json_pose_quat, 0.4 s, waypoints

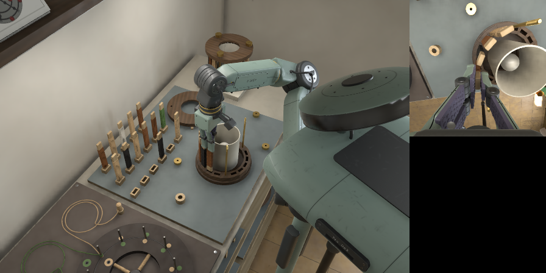R 496 105 1050, 0 0 -100, 27 -96 0, 7. Base. Camera -141 603 1916, 56 -42 -72, -60 -80 0
{"arm": {"position": [0.496, 0.105, 1.050], "rotation": [0.001, 0.991, 0.134, 0.001], "gripper": 0.007}, "base": [0.000, 0.000, 0.000]}

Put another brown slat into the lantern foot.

{"arm": {"position": [0.495, 0.106, 1.043], "gripper": 0.000}}
